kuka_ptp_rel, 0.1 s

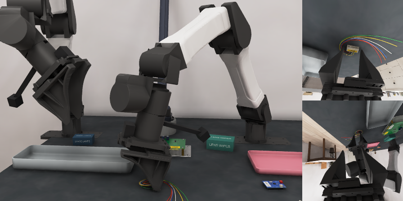R joints 11 13 86 67 49 -70, 409 -149 157, 5 67 -74, -100 6 -2, 50. L joints 39 35 81 51 82 -31, 396 26 17, 8 -24 -97, 95 32 -1, 47. Camera 981 98 310, -97 -13 -20, -13 99 -1

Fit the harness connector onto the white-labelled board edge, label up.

L: GRIP(22.6)
